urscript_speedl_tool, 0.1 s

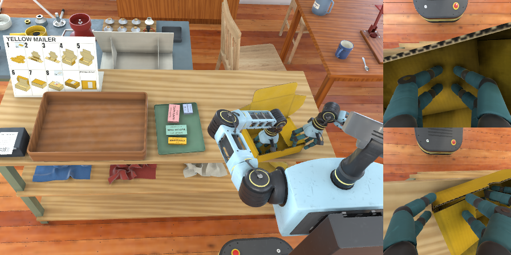R 578 1197 850, -25 97 -4, -97 -25 -6, 48, tips 19 -26 131, 19 38 126, -19 36 131, -19 -38 131. L 422 1259 854, -1 100 0, -100 -1 -5, 17, tips 18 18 130, 19 -15 129, -19 -16 129, -19 16 129. Base. Camera 1275, 5 79 61, 100 -7 0

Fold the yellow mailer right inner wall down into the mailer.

speedl(in_tool([-0.012, -0.006, 0.005, 0.00, 0.00, 0.00]), a=5) # right
rq_move(149) # right
set_thumb([0.000, -0.029, 0.000]) # right
set_index([0.000, -0.018, 0.006]) # right
set_middle([0.000, -0.017, -0.003]) # right
set_ring([0.000, 0.020, -0.010]) # right
speedl(in_tool([-0.011, -0.004, 0.006, 0.00, 0.03, 0.00]), a=5) # left
rq_move(210) # left
set_thumb([0.000, 0.000, 0.000]) # left
set_index([0.000, 0.000, 0.000]) # left
set_middle([0.000, 0.000, 0.000]) # left
set_ring([0.000, 0.000, 0.000]) # left
set_base([0.000, 0.000, 0.00])
